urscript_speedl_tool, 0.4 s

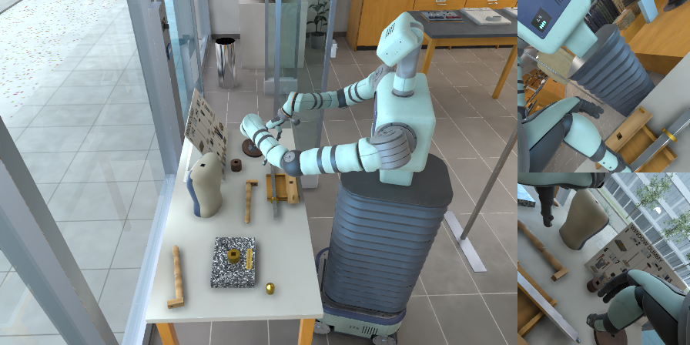R 51 961 1384, 0 100 0, -100 0 -3, 30, tips 13 18 104, 18 61 105, 3 60 105. L 62 963 1215, 1 100 1, -100 1 -3, 81, tips 13 10 103, 18 -89 104, 3 -90 105. Base. Camera 1142, -1 64 77, 100 1 0

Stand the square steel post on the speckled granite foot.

speedl(in_tool([-0.003, -0.003, 0.000, 0.00, 0.00, 0.00]), a=5) # right
rq_move(160) # right
set_thumb([0.000, 0.000, 0.000]) # right
set_index([0.000, 0.000, 0.000]) # right
set_middle([0.000, 0.000, 0.000]) # right
speedl(in_tool([-0.003, -0.003, -0.001, 0.00, 0.00, 0.00]), a=5) # left
rq_move(0) # left
set_thumb([0.000, 0.000, 0.000]) # left
set_index([0.000, 0.000, 0.000]) # left
set_middle([0.000, 0.000, 0.000]) # left
set_base([0.021, 0.031, -0.076])
